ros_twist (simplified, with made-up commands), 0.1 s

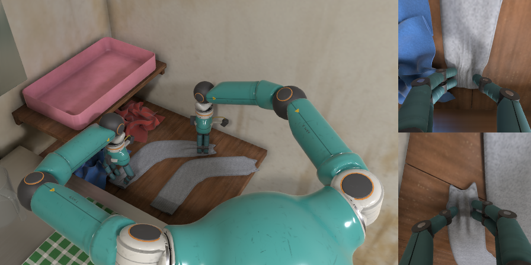R 606 -65 837, -3 1 -100, -95 32 3, 24, tips 0 -21 145, 12 20 146, -12 20 146. L 542 240 838, 1 1 -100, -77 -64 -1, 28, tips 0 23 145, 12 -22 146, -12 -22 146. Base. Camera -352 259 1848, 70 -22 -68, -29 -96 2

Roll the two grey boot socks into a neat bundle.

right_twist: {linear: {x: 0.000, y: 0.000, z: 0.000}, angular: {x: 0.00, y: 0.00, z: 0.00}}
right_gripper: {position: 0.016}
right_thumb: {thumb_x: 0.000, thumb_y: 0.015, thumb_z: 0.000}
right_index: {index_x: 0.000, index_y: -0.013, index_z: 0.000}
right_middle: {middle_x: 0.000, middle_y: -0.013, middle_z: 0.000}
left_twist: {linear: {x: 0.000, y: 0.000, z: 0.000}, angular: {x: 0.00, y: 0.00, z: 0.00}}
left_gripper: {position: 0.021}
left_thumb: {thumb_x: 0.000, thumb_y: -0.010, thumb_z: -0.001}
left_index: {index_x: 0.000, index_y: 0.011, index_z: 0.000}
left_middle: {middle_x: 0.000, middle_y: 0.011, middle_z: 0.000}
cmd_vel: {linear: {x: 0.000, y: 0.000}, angular: {z: 0.00}}
